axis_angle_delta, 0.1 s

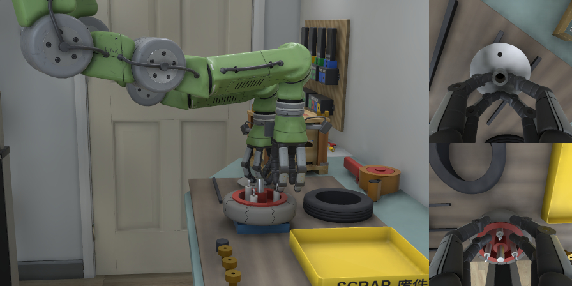R 553 -7 107, 0 0 -100, -2 -100 0, 32, tips 19 -24 147, 18 24 147, -18 24 147, -18 -24 146. L 555 255 38, 0 0 -100, 88 48 0, 20, tips 18 17 146, 18 -19 145, -18 -5 145, -18 5 145. Base. Camera 275 -1089 442, 11 97 -22, 99 -11 1

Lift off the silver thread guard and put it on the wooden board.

right position: 0.0 0.0 0.0; gripper: 3.3; thumb: 0.0 0.0 0.0; middle: 0.0 0.1 0.0; ring: 0.0 0.0 0.0
left position: 0.0 0.0 0.1; rotation: 0.81 0.59 0.01 0.1; gripper: 0.6; thumb: 0.0 -1.4 -0.6; index: 0.0 2.0 -0.8; middle: 0.0 2.0 -1.1; ring: 0.0 -2.0 -1.1
base: 0.0 0.0 0.0
